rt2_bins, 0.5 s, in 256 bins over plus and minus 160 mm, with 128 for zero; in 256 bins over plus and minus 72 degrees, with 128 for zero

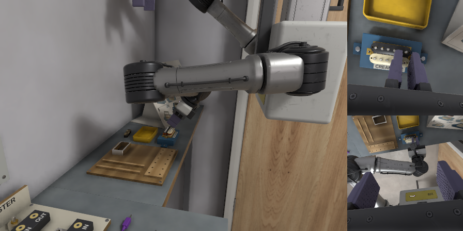R 500 30 487, 0 0 -100, 0 -100 0, 94. L 399 -11 67, 56 0 -83, 0 -100 0, 13. Base. Camera 211 849 381, 20 -93 -31, -97 -22 3

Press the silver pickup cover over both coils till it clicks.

0 128 128 128 128 128 128 0 173 184 135 129 152 129 78 128 128 128
